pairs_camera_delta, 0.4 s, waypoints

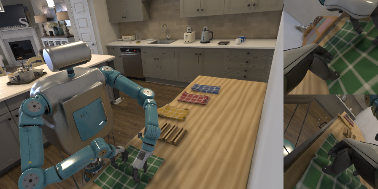R -118 372 983, 11 90 42, 60 -40 69, 42, tips 15 16 124, 21 73 125, 4 74 125. L -4 399 897, 11 90 42, 60 -40 69, 47, tips 15 -15 124, 21 -77 125, 4 -76 125. Base. Camera 1616, -11 -90 -43

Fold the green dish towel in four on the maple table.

R: position x=+0 y=+2 z=+1 rotation rx=+0.0 ry=+0.0 rz=+0.1 grip=-22 thumb thumb_x=+0 thumb_y=+7 thumb_z=+0 index index_x=+0 index_y=-6 index_z=+0 middle middle_x=+0 middle_y=-6 middle_z=+0 | L: position x=+2 y=+3 z=+2 rotation rx=+0.4 ry=+0.0 rz=-0.2 grip=-12 thumb thumb_x=+0 thumb_y=-7 thumb_z=+0 index index_x=+0 index_y=+7 index_z=+0 middle middle_x=+0 middle_y=+6 middle_z=+0 | base forward=+0 left=+0 turn_left=+0.0
